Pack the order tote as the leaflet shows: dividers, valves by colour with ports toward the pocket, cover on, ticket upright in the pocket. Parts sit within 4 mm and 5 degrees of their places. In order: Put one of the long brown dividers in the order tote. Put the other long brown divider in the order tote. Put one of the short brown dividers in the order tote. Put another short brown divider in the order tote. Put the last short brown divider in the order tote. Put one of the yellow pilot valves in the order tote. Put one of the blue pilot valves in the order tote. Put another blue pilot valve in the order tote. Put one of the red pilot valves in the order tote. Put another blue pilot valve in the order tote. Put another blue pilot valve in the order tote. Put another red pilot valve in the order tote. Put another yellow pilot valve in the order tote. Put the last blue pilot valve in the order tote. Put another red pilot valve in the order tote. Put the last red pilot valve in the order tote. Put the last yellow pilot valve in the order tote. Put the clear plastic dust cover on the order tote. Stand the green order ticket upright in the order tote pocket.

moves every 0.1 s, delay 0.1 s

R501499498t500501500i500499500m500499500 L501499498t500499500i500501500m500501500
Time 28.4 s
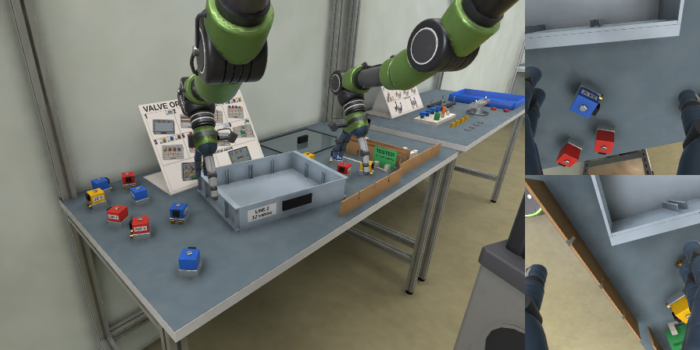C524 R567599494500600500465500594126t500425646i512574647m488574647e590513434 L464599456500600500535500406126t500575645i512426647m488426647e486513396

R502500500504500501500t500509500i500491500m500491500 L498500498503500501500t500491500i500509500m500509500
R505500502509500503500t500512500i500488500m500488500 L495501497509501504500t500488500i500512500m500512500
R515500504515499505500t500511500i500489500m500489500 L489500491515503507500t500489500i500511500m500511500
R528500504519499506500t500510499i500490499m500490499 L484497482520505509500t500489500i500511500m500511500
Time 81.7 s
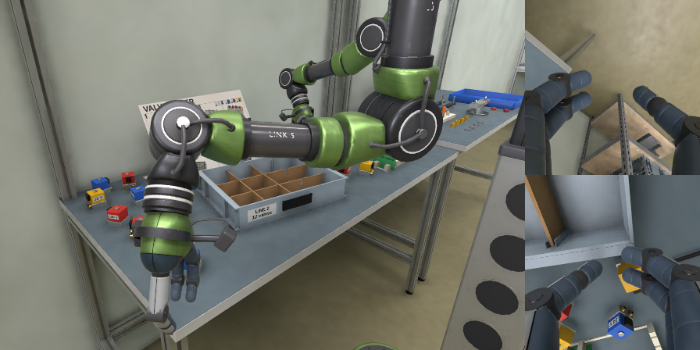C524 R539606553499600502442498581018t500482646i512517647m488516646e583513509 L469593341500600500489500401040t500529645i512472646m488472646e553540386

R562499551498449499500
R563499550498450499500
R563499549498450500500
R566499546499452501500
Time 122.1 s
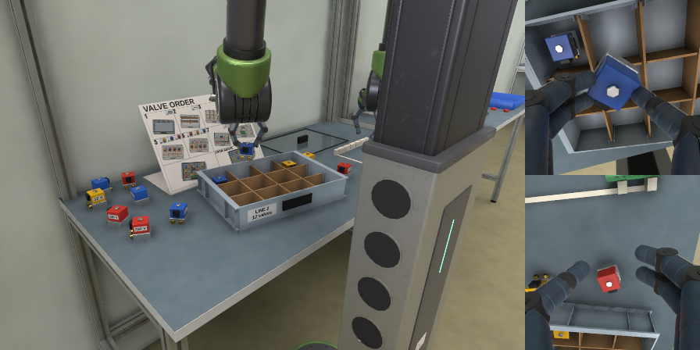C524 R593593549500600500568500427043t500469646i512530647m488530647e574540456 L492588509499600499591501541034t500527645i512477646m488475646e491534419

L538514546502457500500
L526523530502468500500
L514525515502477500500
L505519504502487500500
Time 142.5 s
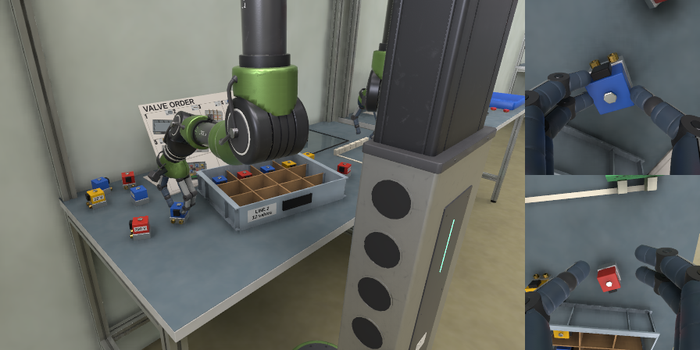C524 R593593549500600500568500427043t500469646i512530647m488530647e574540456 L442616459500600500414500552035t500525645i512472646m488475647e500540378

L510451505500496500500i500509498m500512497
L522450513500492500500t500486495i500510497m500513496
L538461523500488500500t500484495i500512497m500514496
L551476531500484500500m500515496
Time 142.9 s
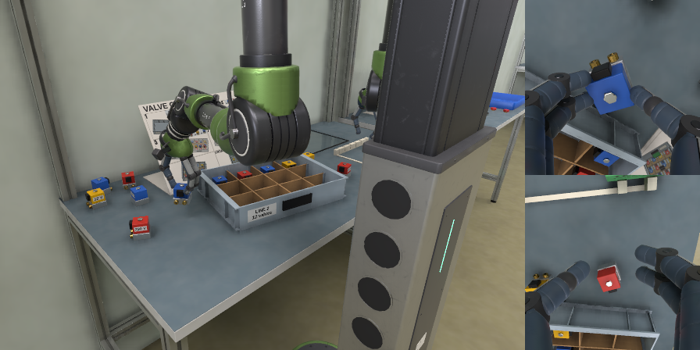C524 R593593549500600500568500427043t500469646i512530647m488530647e574540456 L448601463500600500411500545034t500525645i512472646m488475647e500539377

L557485536500482500500
L559489538500480500500m500515495
L560490538500479499500
L560490537500479499500
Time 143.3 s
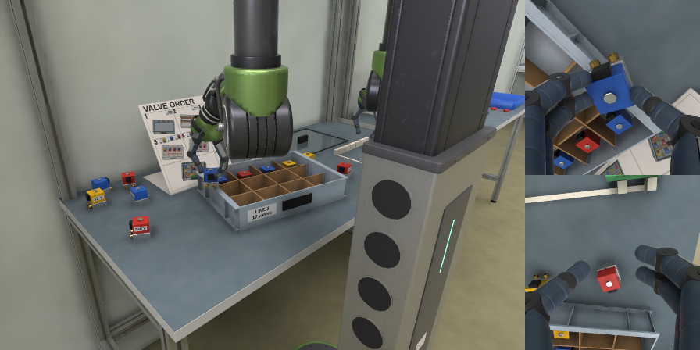C524 R593593549500600500568500427043t500469646i512530647m488530647e574540456 L468596475500600500403500524034t500525645i512472646m488475647e496540385

L560489537500480499500
L558491536499481500500
L556493534499483500500
L546500528500487500500
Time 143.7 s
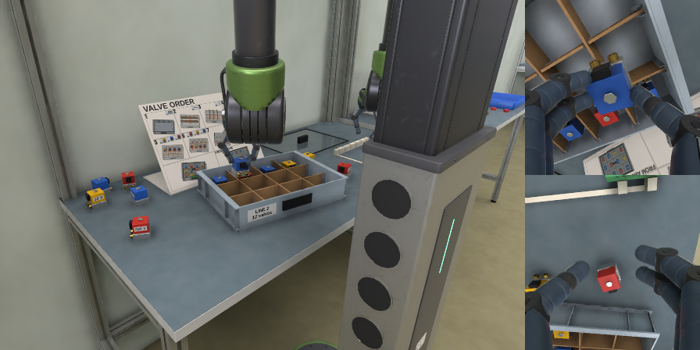C524 R593593549500600500568500427043t500469646i512530647m488530647e574540456 L488594488499600500400499501034t500525645i512472646m488475647e497539402

L533508520500491499500
L518511510500494499500
L508508504
hold
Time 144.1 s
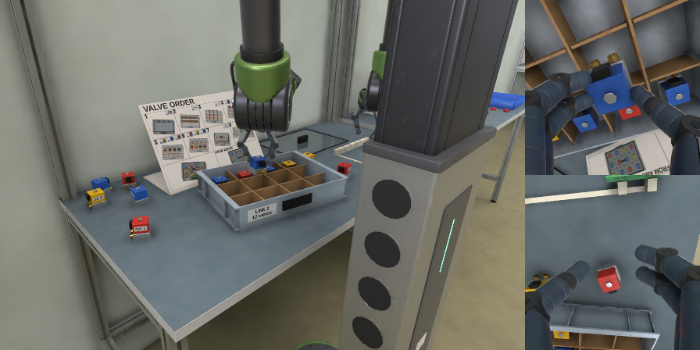C524 R593593549500600500568500427043t500469646i512530647m488530647e574540456 L497597493499600500400499492034t500525645i512472646m488475647e500537410

hold
hold
hold
L499504497502501498500
L498509496503502496500
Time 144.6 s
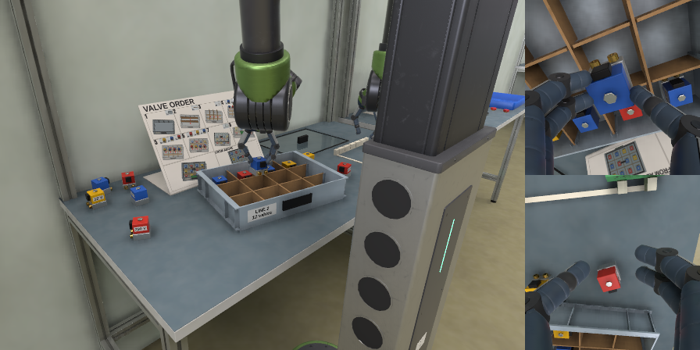C524 R593593549500600500568500427043t500469646i512530647m488530647e574540456 L497597494500600500400500492034t500525645i512472646m488475647e500537410

L498517496
L498522498
L499526498
L500527499
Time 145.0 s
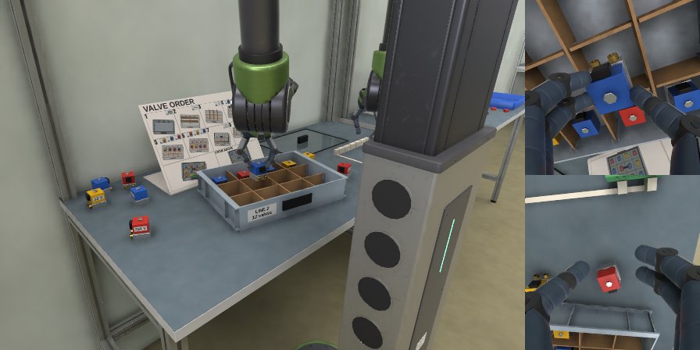C524 R593593549500600500568500427043t500469646i512530647m488530647e574540456 L496603493503600502400503494034t500525645i512472646m488475647e499537408

L501527499
L501526499
L500522498
L500516498
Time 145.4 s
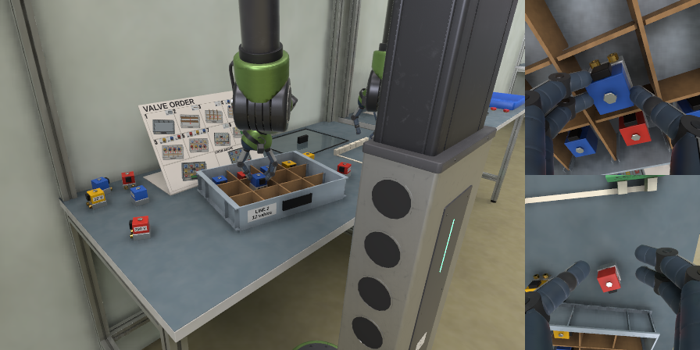C524 R593593549500600500568500427043t500469646i512530647m488530647e574540456 L496613493503600502400503494034t500525645i512472646m488475647e499537410

L500510498
L500506499
hold
hold
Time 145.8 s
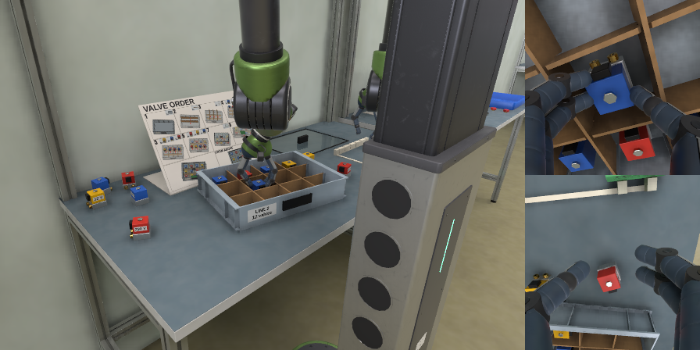C524 R593593549500600500568500427043t500469646i512530647m488530647e574540456 L496617493503600502400503494034t500525645i512472646m488475647e499537411

hold
R500491499 Lt500493498i500506499m500508498
R500482499 Lt500499500i500501500m500501500
R501469500 L500498499t500502500i500498500m500499500
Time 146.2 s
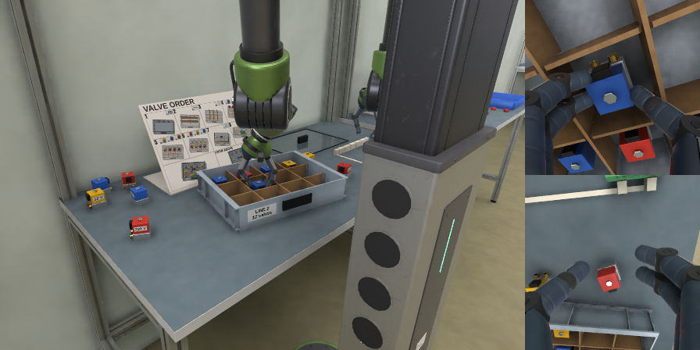C524 R593590549500600500568500427043t500469646i512530647m488530647e574540456 L496617493503600502400503494035t500526645i512472646m488475647e499537411

R501460499 L500496498t500503500i500497500m500497500
R501454500 L499485498
R501454499 L496473497500498500500
R501462499 L481463491500494500500t500501500m500498500
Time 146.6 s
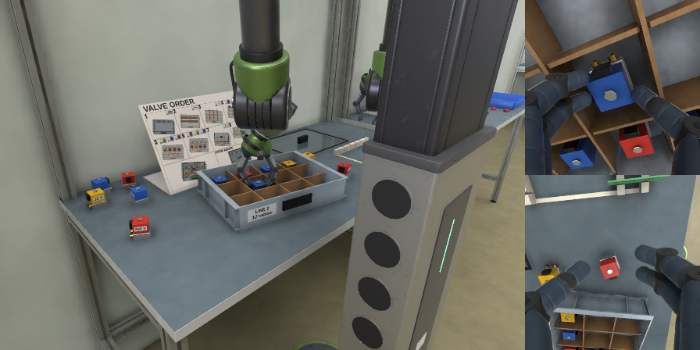C524 R593576550500600500568500427043t500469646i512530647m488530647e575540458 L496613493503600502400503493041t500528645i512469646m488472647e499537409

R501472499 L463461484499490500500t500502500i500502500
R500484499 L446467478499486500500
L436476474499484500500
L432482472499482500500
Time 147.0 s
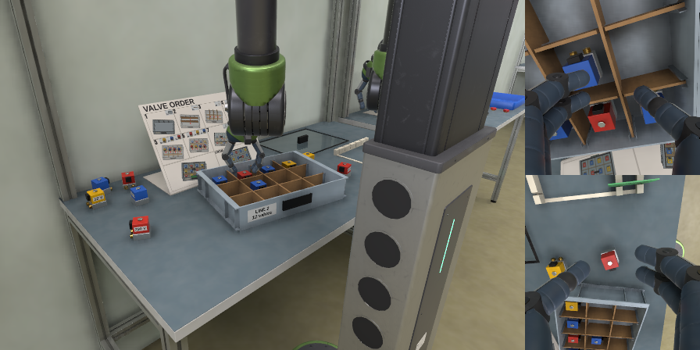C524 R594569550500600500568500427043t500469646i512530647m488530647e575540460 L480601487503600502402504479042t500530645i512471646m488471647e495538403

R500498499 L430484471499481501500
L430485472499479501500
L430485471499478501500
L430485472499478501500
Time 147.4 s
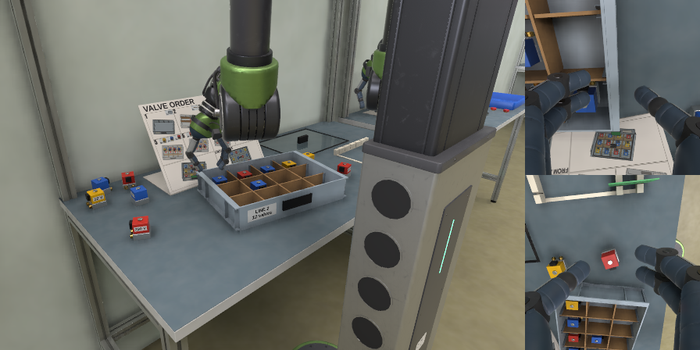C524 R594569550500600500568500427043t500469646i512530647m488530647e576540461 L456596478503600502410504456042t500530645i512471646m488471647e492539401

L430484472498478502500
L430485472498478502500
L429485471498478502500
L429485471499478501500
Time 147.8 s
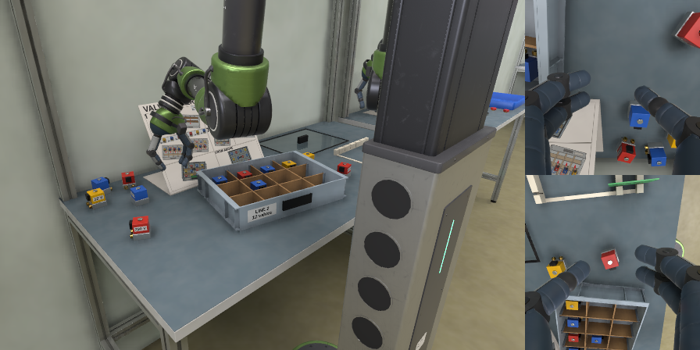C524 R594569550500600500568500427043t500469646i512530647m488530647e576540461 L432591469502600501425502434042t500530645i512471646m488471647e486538404

L429484471499479501500
L430485471499480501500
L431484472499482501500
L434485473499484501500
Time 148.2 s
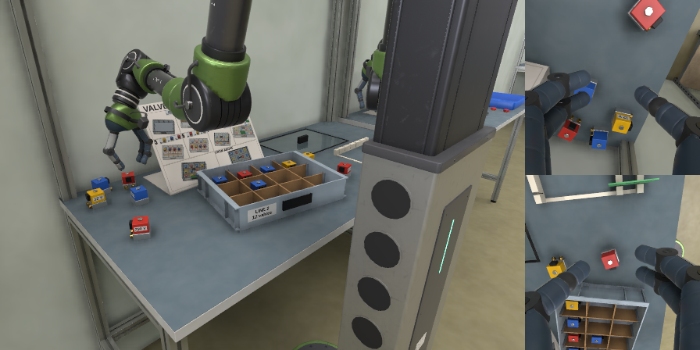C524 R594569550500600500568500427043t500469646i512530647m488530647e576540461 L408586459501600501443501418042t500530645i512471646m488471647e475535409

L439486475499486502500
L450488479499489502500
L463491484500492501500
L479494490
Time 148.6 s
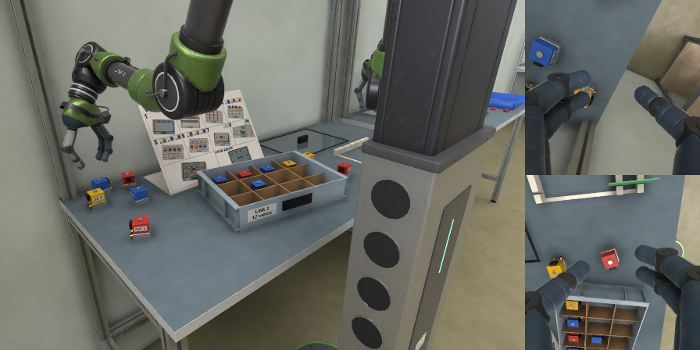C524 R593569550500600500568500427043t500469646i512530647m488530647e576540461 L389582452501600500455500411042t500530645i512471646m488471647e463530413

L491497495
hold
R501500499
hold
hold
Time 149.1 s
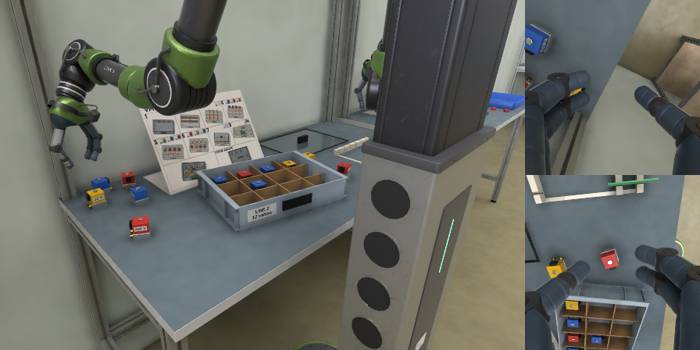C524 R594569550500600500568500427043t500469646i512530647m488530647e575540461 L386581451500600500456500410042t500530645i512471646m488471647e461529413

hold
hold
R501499498
hold
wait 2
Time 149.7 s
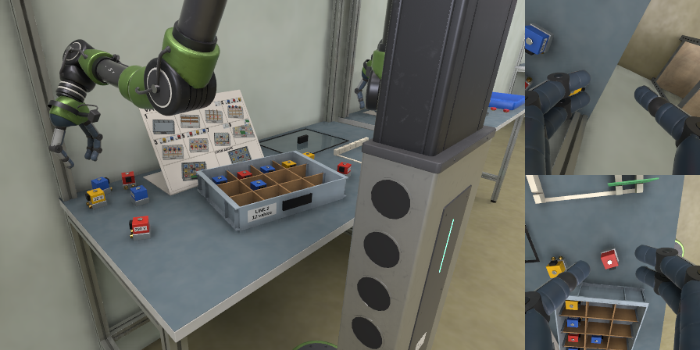C524 R594569549500600500568500427043t500469646i512530647m488530647e575540460 L386581451500600500456500410042t500530645i512471646m488471647e462529413

B500499500
B503492500
B507479500
B511465500
L504498505499500501500 B514454500
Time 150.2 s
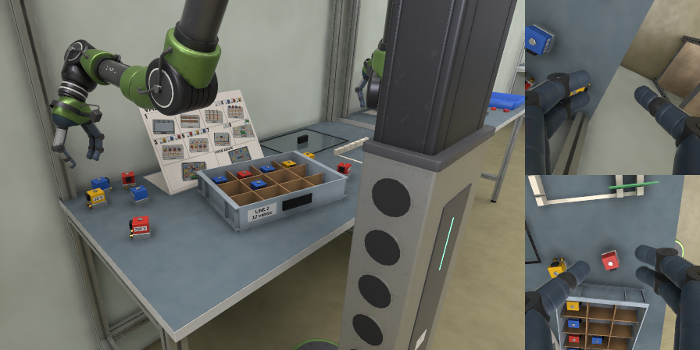C524 R595568553501600501568500427043t500469646i512530647m488530647e580540468 L388582455501600501456501410042t500530645i512471646m488471647e466529421

B517448500
B517447500
B515451500
B513460500
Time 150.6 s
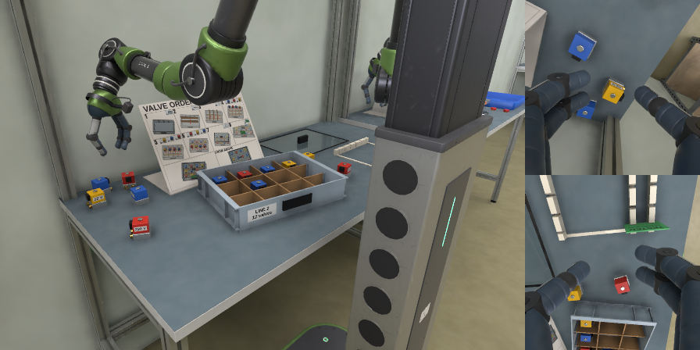C524 R608570576500600499568500427043t500469646i512530647m488530647e591540488 L401581478500600499456499410042t500530645i512471646m488471647e477529441

B509473500
B504487500
hold
hold
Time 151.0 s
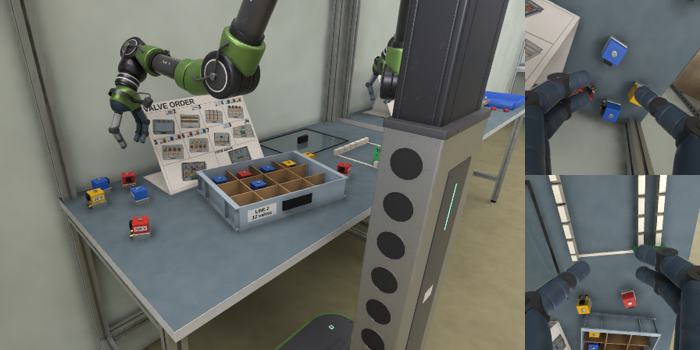C524 R613569585500600500568500427043t500469646i512530647m488530647e594540494 L406581486500600500456500410042t500530645i512471646m488471647e481530447

hold
L501499502
hold
hold
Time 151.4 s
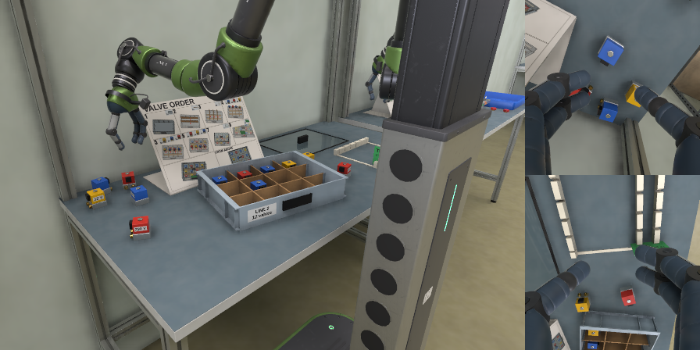C524 R612569583500600500568500427043t500469646i512530647m488530647e595540495 L405581485500600500456500410042t500530645i512471646m488471647e481529448

hold
hold
hold
hold
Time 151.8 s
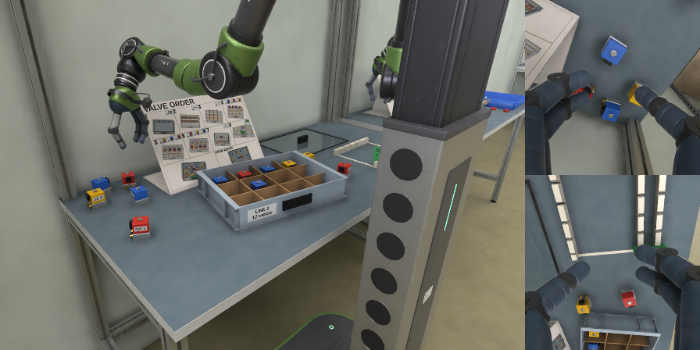C524 R613569584500600500568500427043t500469646i512530647m488530647e595540495 L406581486500600500456500410042t500530645i512471646m488471647e481529448

hold
hold
R501501500 L501500500
R501506499e500506500 L501506499e499506501
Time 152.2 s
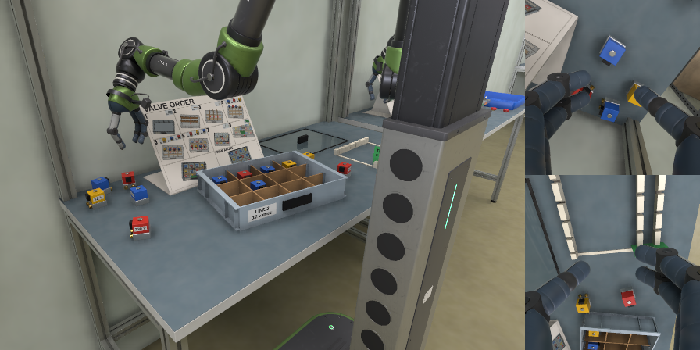C524 R613569584500600500568500427043t500469646i512530647m488530647e595540495 L405581486500600500456500410042t500530645i512471646m488471647e481529448

R501514499e500515500 L501514499e499514501
R500523498e500522500 L501523498e499522500
R500529499e500525499 L500530499e499525500
R500530499e500526499 L500531499e499525500
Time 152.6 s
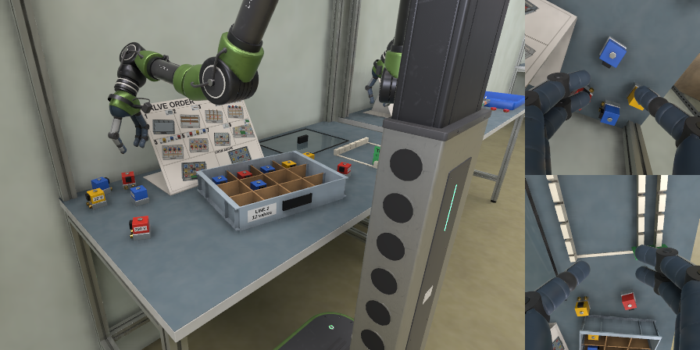C524 R613574584500600500568500427043t500469646i512530647m488530647e595546494 L406587486500600500456500410042t500530645i512471646m488471647e481536448

R501528499e500526500 L500528499e499525501
R501526499e500526500 L501525499e499526501
R501525499e500526500 L501524499e500526501
R500524499e500526501 L501524499e499526501
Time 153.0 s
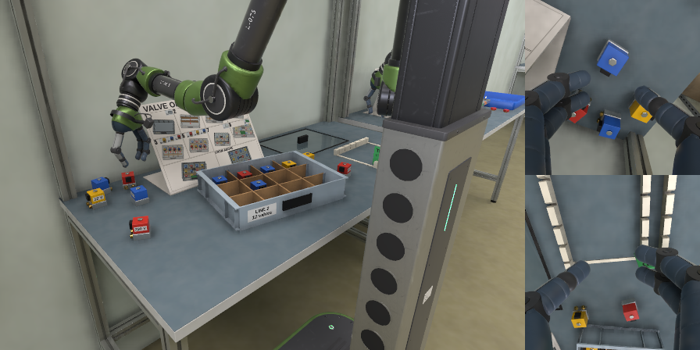C524 R613585584500600500568500427043t500469646i512530647m488530647e594555494 L406597486500600500456500410042t500530645i512471646m488471647e481545447

R500523499e500526501 L500523499e499526501
R500518499e501525502 L500518499e499525501
hold
hold
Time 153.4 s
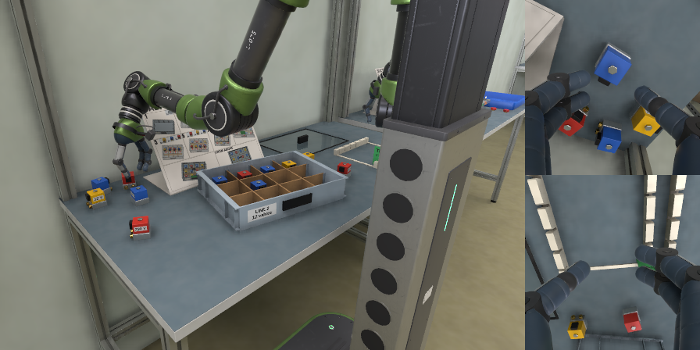C524 R613592584500600500568500427043t500469646i512530647m488530647e595564495 L405604486500600500456500410042t500530645i512471646m488471647e481553448

L501500499
R501501499
hold
hold
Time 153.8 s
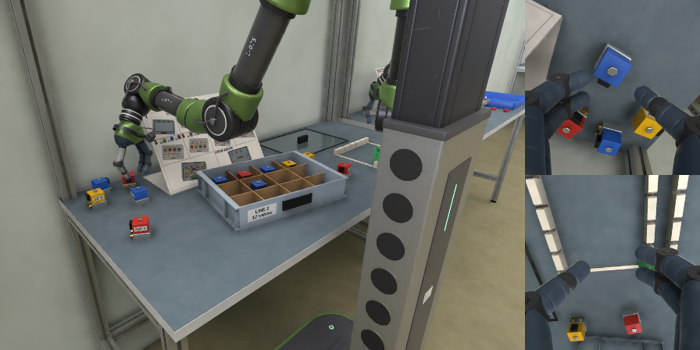C524 R613592584500600500568500427043t500469646i512530647m488530647e595564495 L406605486500600500456500410042t500530645i512471646m488471647e481553447

hold
L500505500t500506500i500494500m500494500
L500512500
L500518499m500495500
